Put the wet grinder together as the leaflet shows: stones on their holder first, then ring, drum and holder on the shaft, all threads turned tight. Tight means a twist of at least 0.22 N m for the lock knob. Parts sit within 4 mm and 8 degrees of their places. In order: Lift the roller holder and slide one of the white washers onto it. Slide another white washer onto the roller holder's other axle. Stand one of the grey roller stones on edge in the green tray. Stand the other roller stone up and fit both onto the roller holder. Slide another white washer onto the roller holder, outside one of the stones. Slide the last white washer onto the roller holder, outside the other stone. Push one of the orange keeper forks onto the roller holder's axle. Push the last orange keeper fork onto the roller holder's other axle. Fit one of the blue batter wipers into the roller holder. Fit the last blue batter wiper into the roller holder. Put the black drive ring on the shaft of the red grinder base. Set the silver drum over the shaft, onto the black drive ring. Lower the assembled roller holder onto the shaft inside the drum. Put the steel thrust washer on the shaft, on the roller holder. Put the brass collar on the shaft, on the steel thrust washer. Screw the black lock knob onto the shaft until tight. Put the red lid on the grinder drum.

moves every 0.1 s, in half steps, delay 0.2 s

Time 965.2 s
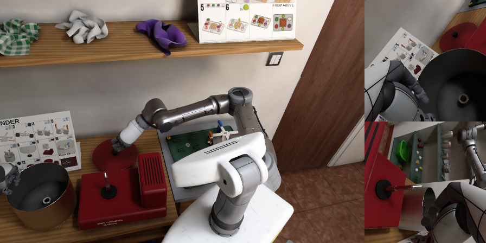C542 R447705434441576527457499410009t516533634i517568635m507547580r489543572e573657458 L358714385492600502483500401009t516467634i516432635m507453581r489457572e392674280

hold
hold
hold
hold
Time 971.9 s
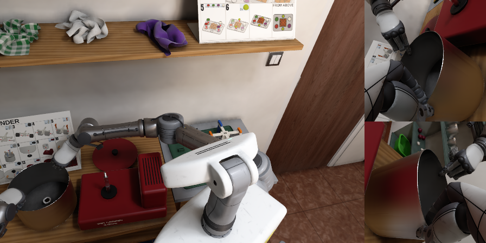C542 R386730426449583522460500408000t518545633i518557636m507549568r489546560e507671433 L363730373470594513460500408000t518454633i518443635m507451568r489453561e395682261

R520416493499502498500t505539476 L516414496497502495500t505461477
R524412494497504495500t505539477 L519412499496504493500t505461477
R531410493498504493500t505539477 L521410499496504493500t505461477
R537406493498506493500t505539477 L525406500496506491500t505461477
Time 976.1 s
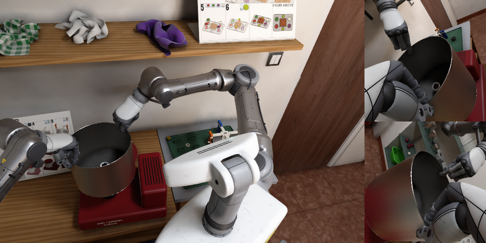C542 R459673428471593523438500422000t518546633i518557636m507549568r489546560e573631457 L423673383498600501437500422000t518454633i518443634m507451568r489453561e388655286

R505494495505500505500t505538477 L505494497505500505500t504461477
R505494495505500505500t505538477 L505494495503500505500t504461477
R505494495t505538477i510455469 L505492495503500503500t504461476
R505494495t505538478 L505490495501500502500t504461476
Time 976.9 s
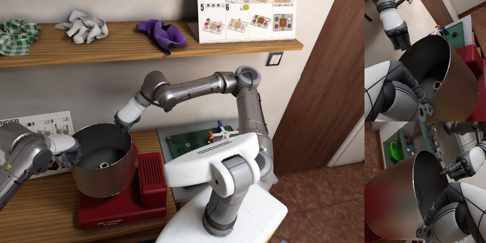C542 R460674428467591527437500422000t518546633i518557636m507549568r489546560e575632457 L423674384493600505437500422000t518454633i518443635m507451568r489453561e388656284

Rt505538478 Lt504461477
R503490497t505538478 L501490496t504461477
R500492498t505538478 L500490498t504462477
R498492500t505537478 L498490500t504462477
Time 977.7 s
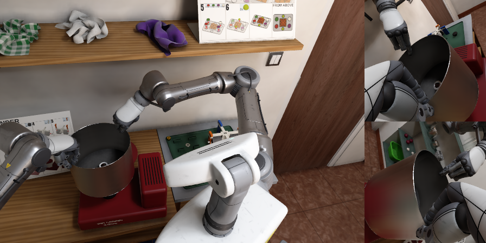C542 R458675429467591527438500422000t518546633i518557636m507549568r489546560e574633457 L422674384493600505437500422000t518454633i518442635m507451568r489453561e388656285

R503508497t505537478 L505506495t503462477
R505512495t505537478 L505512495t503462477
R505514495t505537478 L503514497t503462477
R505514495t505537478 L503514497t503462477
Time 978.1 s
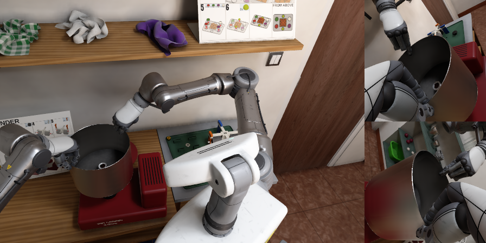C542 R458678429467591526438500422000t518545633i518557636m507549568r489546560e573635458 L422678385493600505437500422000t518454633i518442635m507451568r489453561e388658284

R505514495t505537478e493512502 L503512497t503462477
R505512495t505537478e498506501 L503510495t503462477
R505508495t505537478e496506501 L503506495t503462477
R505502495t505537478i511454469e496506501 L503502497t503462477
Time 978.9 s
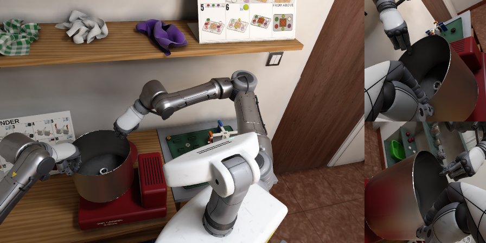C542 R458685429467591526438500422000t518546633i518557636m507549568r489546560e573638458 L421685385493600505437500422000t518454633i518442635m507451568r489453561e389662283

Rt505537478 Lt503462477
Rt505537478 Lt503462477
R505496495t505537478i511454468 L505496495t503462477
R505502495t505537478 L505502495t503462477
R508512494t505537478 L508512494t503462477
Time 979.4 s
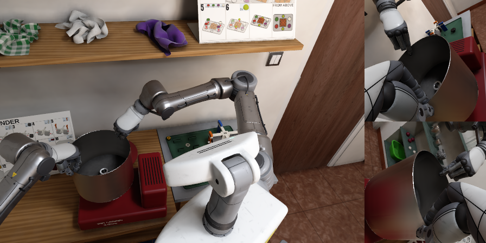C542 R458685429467591526438500422000t518546633i518557636m507549568r489546560e574638458 L421685385493600505437500422000t518454633i518442635m507451568r489453561e389662283

R510522492t505537478 L508520494t503462477
R510530492t505537478 L508528492t503462477
R508534492t505537478 L508532492t503462477
R508536494t505537478 L508534494t503462477
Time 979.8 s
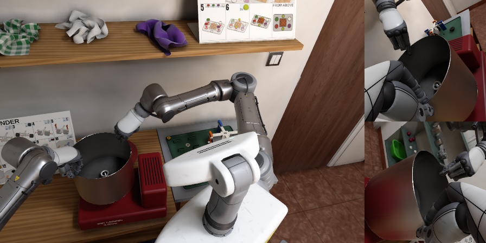C542 R458691428467591526438500422000t518545633i518557636m507549568r489546560e574642458 L422690384493600505437500422000t518454633i518442635m507451568r489453561e389666281

R508538494t505537478 L506538493t503462477
R508538494t505537478 L505538495t503462477
R508538494t505537478 L505536495t503462477
R507552498t505537479e492528500 L505550497t503462477
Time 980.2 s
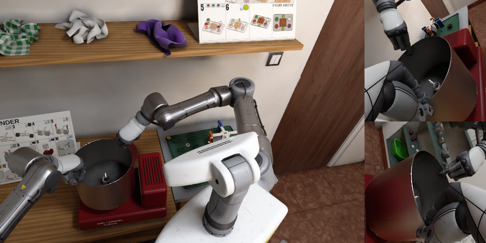C542 R459699428466590527438500422000t518545633i518557636m507549568r489546560e575647458 L423699384493600506438500422000t518454633i518443634m507451568r489453561e390670280

R499556504t505539476i510456471e490528499 L499554504t505461476i509539474
R500522502t505540476e498516500 L498520501t505461476
R506510491t504531484i507465481e500510500 L506510491t504469484i507531483
R511504488t501511496i502487495e494502500 L511506488t501489496i502511496
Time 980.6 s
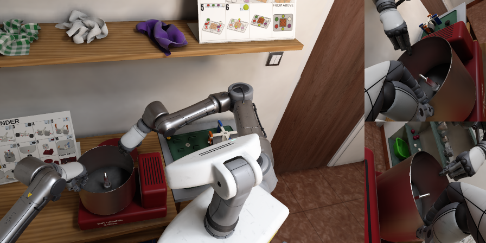C542 R458710429467591526438500422000t518545633i518557636m507549568r489546560e574653458 L422709384494600505437500422000t518454633i518442635m507451568r489453561e391676279

R505506495t500499500i500501500e494506500 L506504493t500501500i500499500
Re494504500 L500504500500500500500
Rt500500499 Lt500501500i500500499
R502502499500500500500t500499500i500500499 Li500500499
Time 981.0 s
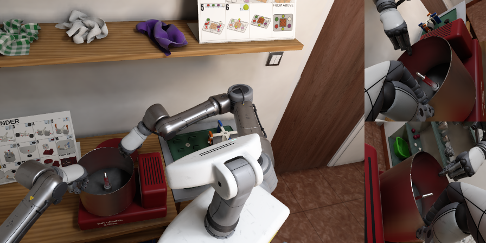C542 R459710427466590527438500422000t517543634i517559636m507549568r489546560e574654458 L424710383493600506437500422000t518456633i518440635m507451568r489453561e392677278

Rt500497500i500502499 Lt500502500i500497500
R503498497t499493500i499506499m500499503r500499503 Lt499508499i499492500m500501503r500501503
Rt498490500i498511499m500499505r500498506 Lt498512500i499489501m500502505r500501506
Ri499509500m500499508r500498508 Li499492501m500501508r500501506
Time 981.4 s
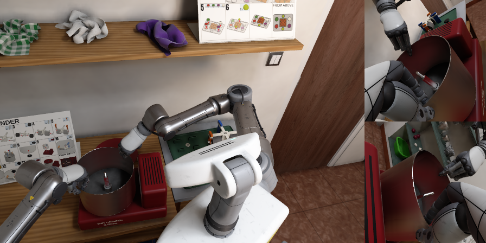C542 R460711427467590527438500422000t517540633i517561635m507549568r489546560e574654458 L423711383493600506437500422000t517459633i518437635m507452569r489454561e392677278

R500498500t499495501m500500505r500498507 L500498500t499505501i499497501m500500505r500501506
Ri500501501m499501504r500499505 Lm500500503r500502505
Rm499500502r500500503 Lm500500502
Ri500499500m500500502 Lm499500502r500501502
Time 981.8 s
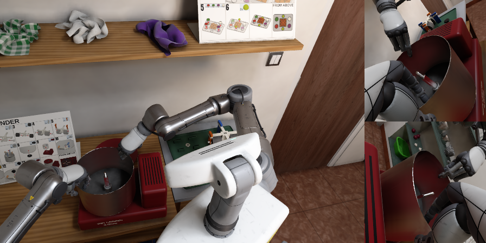C542 R459711428467590527438500422011t516532634i516570635m507548575r489543569e574654458 L423711383493600506437500422011t515469634i516429636m507453576r489455568e392677278

Rm500500502 Lm499500502
Rm500500502 Lm500500502
R502492499m500500502 L502494499m500500502
R502482499m500500502 L502484499m500500502
R502468499500504500500m500500502 L500462498
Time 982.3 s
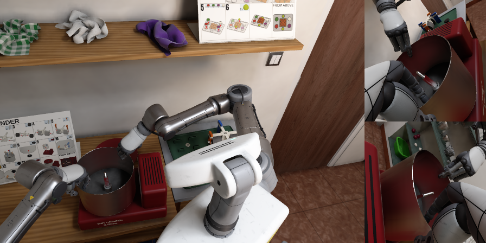C542 R459711428467590527438500422011t515532634i517570635m507548578r489544571e574654458 L423711383493600506437500422011t515468634i516430636m507453578r489457571e392677278

R506454500498510500500 L500438498
R515450506499520498500t500496500i500503500 L502428499
R528454513497532495500t499493500i500507500 L504434499
R542466523495540495500t499490500i500510500 L502454499
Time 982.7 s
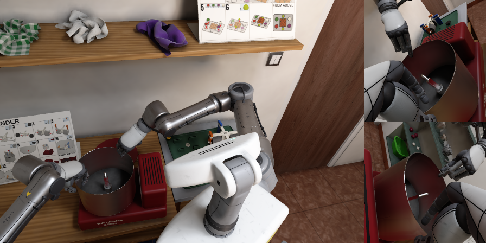C542 R460704428468591528434500425011t515532634i517570635m507547580r489544571e576649458 L423701383493600506438500422010t515468634i516430636m507454580r489457571e390671280

R556478533495546497500t498489500i499511500
R566488540495550497500t498489500i499511500 L502492499
R575496546493552496500 L502498499
R580502549493554496500
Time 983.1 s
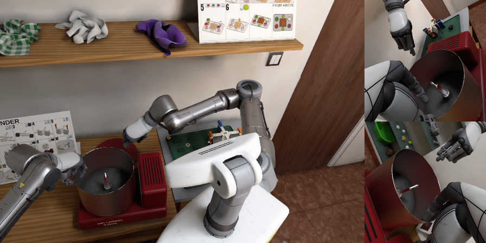C542 R472697435483593532411500454031t513519635i516583635m507548580r489544571e587647457 L423694383493600506437500422010t515468634i516430636m507454580r489457571e389667281

R584508550492554498500
R588512553492552498500
R589516556492552498500
R591518556492552498500
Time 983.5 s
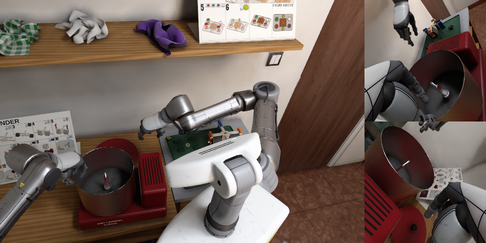C542 R488699445495595531401499487036t513515635i516587635m507548580r489544571e604645452 L423694383493600506437500422010t515468634i516430636m507454580r489457571e389667281

R591520554494550500500 L500498498
R591522554494550500500
R591524556494550500500
R591524556493550502500
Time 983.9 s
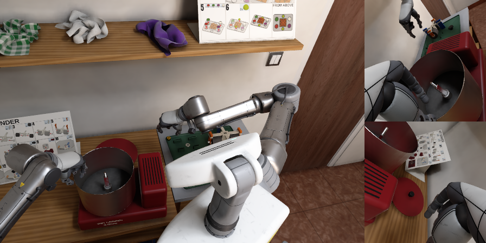C542 R508703457505597524403499525036t513515635i516587635m507548580r489544571e620639443 L423694384493600506437500422010t515468634i516430636m507454580r489457571e389667281

R591526556493550502500
R591526554495550503500
R591528554495550503500
R591530554497550503500
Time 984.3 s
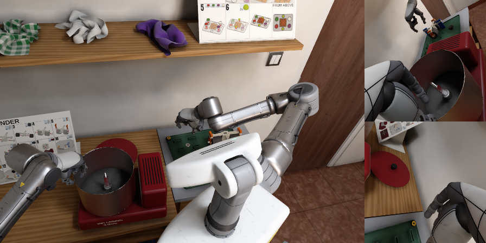C542 R528709470511598516419500559036t513515635i516587635m507548580r489544571e629632435 L423693384493600506437500422010t515468634i516430636m507454580r489457571e389667281

R589532554497550505500
R589534554497550505500
R589534554497550505500
R588536551499550506500
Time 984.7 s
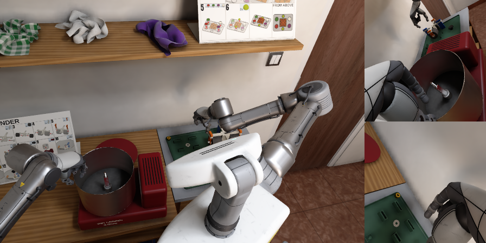C542 R550717483511599506450500587037t513515635i516587635m507548580r489544571e633627430 L423693384493600506437500422010t515468634i516430636m507454580r489457571e389667281

R587540549498552508500
R583544548500552508500
R577548545500552506500
R569552538500552506500
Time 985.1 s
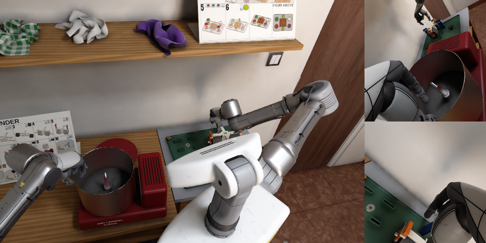C542 R568726494506600501486500599037t513515635i516587635m507548580r489544571e634627430 L423693384493600506437500422010t515468634i516430636m507454580r489457571e389667281

R554554530502550507500e491542520
R539548518503540505500
R518536509501528502500
R508522502502516500500
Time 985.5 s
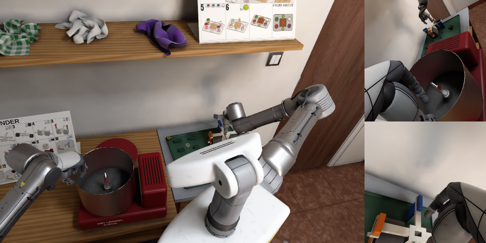C542 R581738502501600499521500598037t513515635i516587635m507548580r489544571e633634433 L423693384493600506437500422010t515468634i516430636m507454580r489457571e389667281

hold
hold
R499498496500500500500
R499498496
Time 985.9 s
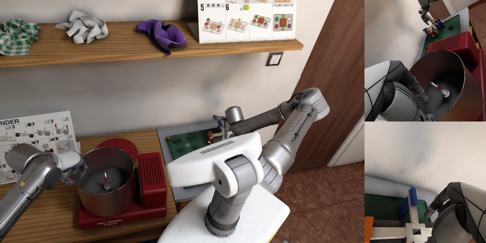C542 R582741502501600500528500596037t513515635i516587635m507548580r489544571e632637434 L423694384493600506437500422010t515468634i516430636m507454580r489457571e389667281

hold
hold
R497496497 L499500496
hold
L499498496
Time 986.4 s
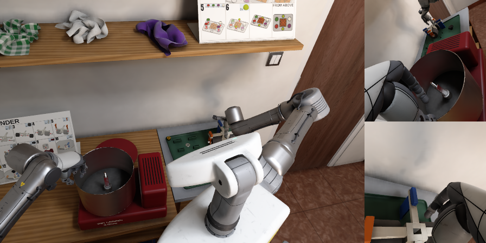C542 R582741502501600500529500596037t513515635i516587635m507548580r489544571e632637434 L423694384493600506437500422010t515468634i516430636m507454580r489457571e389667281

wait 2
R500500498
R500504498
R499510498
R498516500
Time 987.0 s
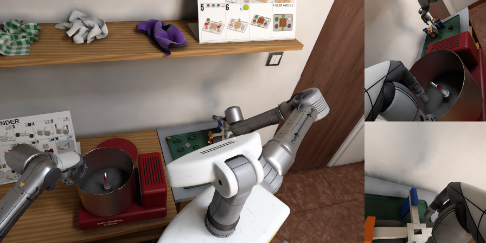C542 R581741502501600500528500596037t513515635i516587635m507548580r489544571e632638434 L423694383493600506437500422010t515468634i516430636m507454580r489457571e389667281

R500522500
R502522499t501505500i501498500
R501518496t501508500i500495500
R501510496i500495500
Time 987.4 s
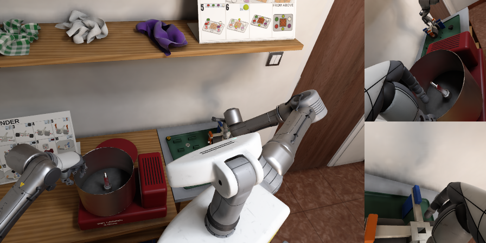C542 R581746503501600500528500596036t513515635i516587635m507548580r489544571e632642435 L423694384493600506437500422010t515468634i516430636m507454580r489457571e389667281

Rt500499500i500495500
Ri500495500
R500498498i500495500
Ri500495500
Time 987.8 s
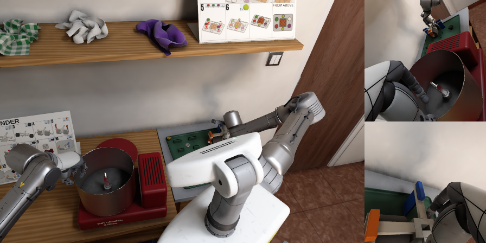C542 R581748502501600500529500596029t513520635i516582635m507548580r489544571e632643435 L423694383493600506437500422010t515468634i516430636m507454580r489457571e389667281

Ri500494500
Rt501508499i501494499
Rt502526494i503477494m500500497r500500498
Rt504542486i506463485r500500497
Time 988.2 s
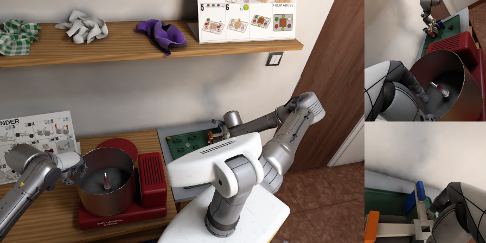C542 R582748503501600500529500596029t513518634i516577636m507547580r489544571e632643435 L423694384493600506437500422010t515468634i516430636m507454580r489457571e389667281

Rt504543483i507458481m500500496r500500497
Rt505542483i508457479m500500497r500500497
Rt504541484m500500497r500500497
Rt504540484m500500497r500500497
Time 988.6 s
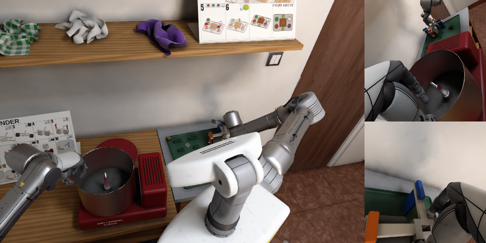C542 R582748503501600500529500596019t515526633i517575635m507548577r489544568e631643435 L423694384493600506437500422010t515468634i516430636m507454580r489457571e389667281

Rt504541483m500500497r500501497
Rt504541483m500500497r500501497
R500494498t504541483m500500497r500501497
Rt504541483m500500497r500501497
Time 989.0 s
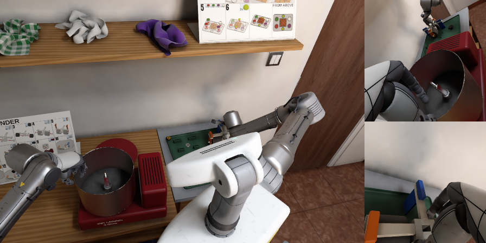C542 R581748502500600500529500596019t515526633i516574635m507548572r489545564e631643435 L423694383493600506437500422010t515468634i516430636m507454580r489457571e389667281

Rt504541483m500500497
Rt504541483m500501498r500501499
Rt503541483m500501498r500501499
Rt503541483 L498498493
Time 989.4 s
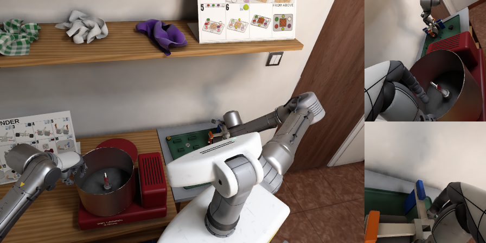C542 R581748503500600500529500596019t515526633i516574635m507548569r489546561e631643435 L423694384493600506437500422010t515468634i516430636m507454580r489457571e389667281

R501492496t503541483 L494496490
R501488496t503541483 L486496484
R499480496502498500500t503541483 L476496473
R495468495502494500500t503541483 L468496463
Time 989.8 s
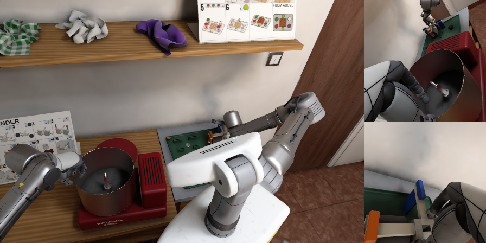C542 R582748502500600500529500596020t515526633i516574635m507549567r489546560e632643435 L422693382493600506438500422010t515468634i516430636m507454580r489457571e389667279

R490454491502490500500t503541483 L461498457
R480440482502484500500t503541483 L461500457
R470424474500476500500t503541483 L464500462
R459422467500468500500t503541483 L474500471
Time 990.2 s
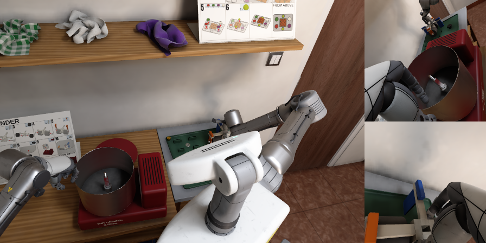C542 R580744502500600500524500597020t515526634i516574635m507549567r489546560e633638434 L415693376493600506437500422010t515468634i516430636m507454580r489457571e390665269

R450428462500462500500t505542482i508458480 L486500482
R441436456500458502500t505542482
R434434452501456502500t505542482 L499500496
R431432447501454502500t505542482i508458480
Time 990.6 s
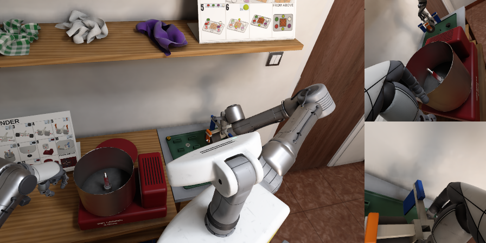C542 R569729494500600501495499600020t515526633i516574635m507549567r489546560e634628430 L411693372493600506437500422010t515468634i516430636m507454580r489457571e390664266

R428432444500454502500t505542482
R426432444500456500500t505542482
R426436444500456500500t505542482
R426438444500456502500t505542482
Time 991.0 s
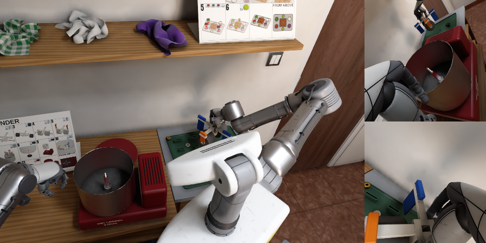C542 R554718483499600501463499593020t515526633i517574635m507549567r489546560e634622427 L411693372493600506437500422010t515468634i516430636m507454580r489457571e390664266

R426440444499456504500t505542482
R426442444500458502500t505542482
R422442441500458502500t505542482
R422444441500458502500t505542482
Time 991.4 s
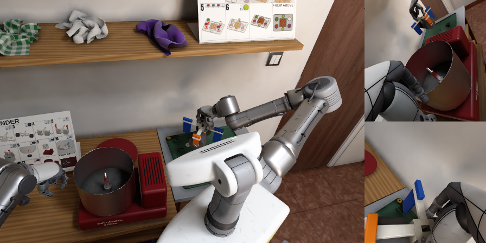C542 R538707472498600501435498576020t515526633i517574635m507549567r489546560e634621428 L411693372493600506437500422010t515468634i516430636m507454580r489457571e390664266

R424446441500458502500t505542482
R424448441500458502500t505542482
R424448443500456502500t505542482e461532540
R422450443500456502500t505542482e456534544
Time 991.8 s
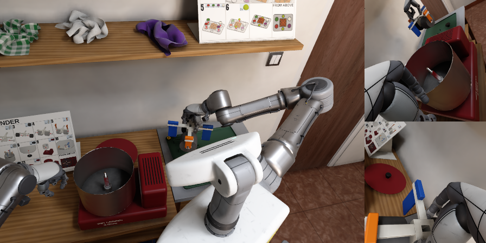C542 R521698461498600500415498553020t515526633i517574635m507549567r489546560e630627433 L411693372493600506437500422010t515468634i516430636m507454580r489457571e390664266

R422452441501458502500t505542482e447532546
R420454440500458502500t505542482e436530550
R422454441500456502500t505542482e427530550
R420456440500454502500t505542482e419528550
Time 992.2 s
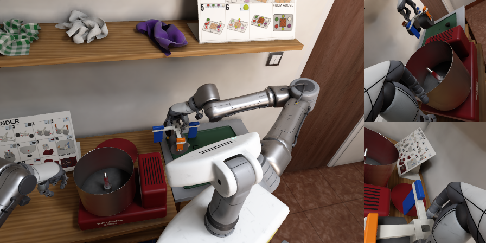C542 R506692451497600500404497527020t515526633i517574635m507549567r489546560e619633443 L411694372493600506437500422010t515468634i516430636m507454580r489457571e390664266

R420460440500456502500t505542482e411528548
R422462441500456502500t505542482e407522542
R424464443500456502500t505542482e400518536
R424464443498456501500t505542482e397514531
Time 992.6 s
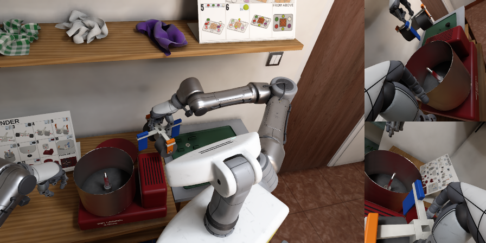C542 R487685437497600498401497489020t515526633i517574635m507549567r489546560e601639452 L410694372493600506437500422010t515468634i516430636m507454580r489457571e390664266

R424468443498456501500t505542482e392516526
R424470443500454502500t505542482e390514519
R426474444500454502500t505542482e385516512
R429476447500456502500t505542482e387514504
